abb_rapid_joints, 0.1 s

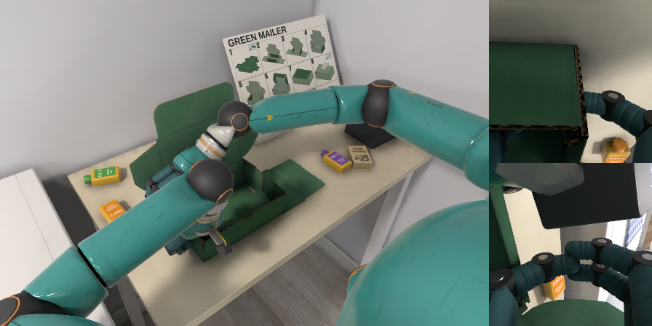R joints 98 42 -69 88 -76 40 145, 542 126 97, 4 80 -60, -3 60 80, 0, tips 0 -1 127, 12 3 130, -12 3 130. L joints 86 47 -60 118 -123 98 172, 484 85 16, 31 2 -95, 1 100 3, 9, tips 0 13 126, 12 -13 128, -12 -13 129. Torso joints 387. Base. Camera 62 297 617, 60 -49 -64, -62 -78 2
T_ROB_R: MoveAbsJ [98.2,41.5,-68.5,88.3,-75.6,40.5,145.2], vmax, fine, tool0;
T_ROB_R: g_MoveTo 0.0;
T_ROB_R: Set_thumb [0.0,-0.7,126.7];
T_ROB_R: Set_index [11.5,3.4,129.7];
T_ROB_R: Set_middle [-11.5,3.3,129.7];
T_ROB_L: MoveAbsJ [86.0,47.3,-59.7,117.8,-123.3,97.6,172.2], vmax, fine, tool0;
T_ROB_L: g_MoveTo 8.6;
T_ROB_L: Set_thumb [0.0,12.7,125.6];
T_ROB_L: Set_index [11.5,-13.2,128.4];
T_ROB_L: Set_middle [-11.5,-12.9,129.2];
Set_torso [386.7];
Set_base [0.0,0.0,0.0];

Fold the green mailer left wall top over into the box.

T_ROB_R: MoveAbsJ [95.9,40.7,-67.7,86.9,-74.3,40.0,141.5], vmax, fine, tool0;
T_ROB_R: Set_thumb [0.0,-0.9,125.7];
T_ROB_R: Set_index [11.5,-0.7,127.6];
T_ROB_R: Set_middle [-11.5,-1.7,126.9];
T_ROB_L: MoveAbsJ [86.1,47.2,-59.7,117.4,-123.1,97.6,172.0], vmax, fine, tool0;
T_ROB_L: g_MoveTo 10.8;
T_ROB_L: Set_thumb [0.0,13.8,126.5];
T_ROB_L: Set_index [11.5,-14.6,129.4];
T_ROB_L: Set_middle [-11.5,-13.7,129.7];
